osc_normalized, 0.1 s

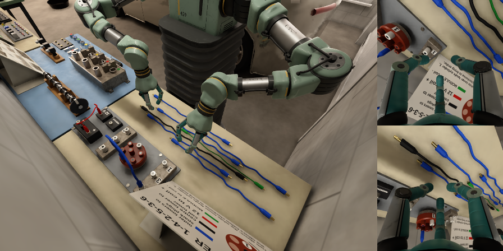R 409 42 940, 2 18 -98, -19 97 17, 32, tips 0 -24 147, 21 12 147, -21 12 147. L 472 316 968, 45 -8 -89, -84 31 -45, 51, tips 0 34 147, 29 -17 147, -29 -17 147. Base. Camera 733 536 1535, -46 -39 -80, -66 75 2

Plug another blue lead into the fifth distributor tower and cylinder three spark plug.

[-0.008, -0.005, -0.013, -0.021, -0.003, 0.033, 0.54, 0.000, 0.000, 0.000, 0.000, 0.000, 0.000, 0.000, 0.000, 0.000, -0.048, 0.059, -0.016, 0.043, 0.044, -0.096, 0.28, 0.000, 0.000, 0.000, 0.000, 0.000, 0.000, 0.000, 0.000, 0.000, 0.000, 0.000, 0.000]
